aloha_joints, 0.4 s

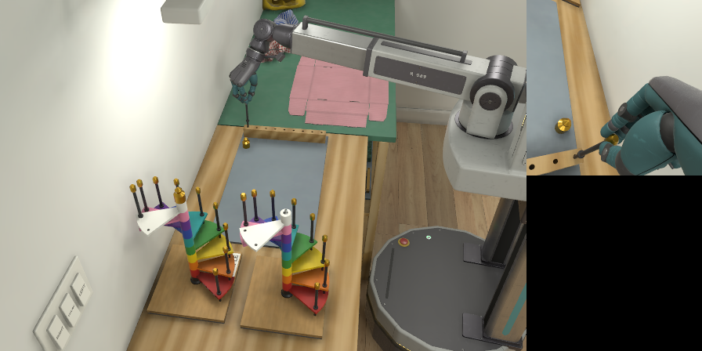R joints 9 93 218 32 -78 -66, 786 -15 982, -2 -2 -100, 58 82 -3, 4, tips 15 38 122, 23 55 121, 6 58 123, -8 28 65, -17 31 57. Torso joints 648. Base. Camera 290 1380 1966, 23 -71 -67, -96 -27 -4
[0.160, 1.624, 0.218, 0.561, -1.361, -1.157, 0.04, 0.015, 0.038, 0.122, 0.023, 0.055, 0.121, 0.006, 0.058, 0.123, -0.008, 0.028, 0.065, -0.017, 0.031, 0.057, 0.648, 0.000, 0.000, 0.000]

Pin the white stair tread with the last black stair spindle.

[0.099, 1.719, 0.202, 0.540, -1.409, -1.055, 0.00, 0.016, 0.051, 0.117, 0.023, 0.050, 0.119, 0.006, 0.051, 0.120, -0.008, 0.029, 0.063, -0.016, 0.031, 0.058, 0.648, 0.000, 0.000, 0.000]
